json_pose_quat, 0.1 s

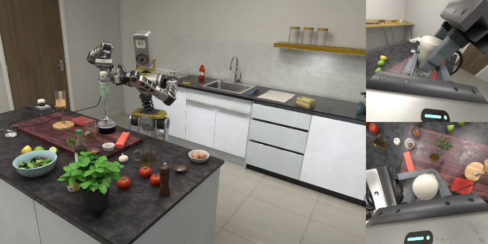R 517 -107 407, 39 6 -92, 15 -99 0, 44. L 515 -106 397, 15 -98 -15, -99 -15 1, 44. Base. Camera 2198 851 831, -91 -22 -36, -25 97 3
{"right": {"position": [0.517, -0.107, 0.407], "rotation": [0.017, -0.976, -0.074, -0.202], "gripper": 0.044}, "left": {"position": [0.515, -0.106, 0.397], "rotation": [0.426, 0.577, -0.494, 0.491], "gripper": 0.044}, "base": [0.000, 0.000, 0.000]}

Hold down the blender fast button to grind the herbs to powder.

{"right": {"position": [0.516, -0.106, 0.403], "rotation": [0.017, -0.977, -0.074, -0.199], "gripper": 0.034}, "left": {"position": [0.516, -0.106, 0.399], "rotation": [0.426, 0.576, -0.491, 0.495], "gripper": 0.035}}
